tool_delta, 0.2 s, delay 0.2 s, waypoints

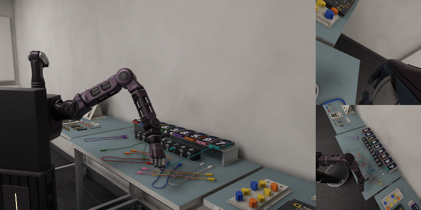R 14 474 1097, 0 100 1, 28 1 -96, 7, tips 15 25 90, 15 54 91, 5 36 62, -8 34 55, -18 33 50. Base. Camera 569, 0 17 99, 100 -1 0

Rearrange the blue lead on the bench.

R501495499499500500501t500500500i500500500m500500499r500500500l500500499
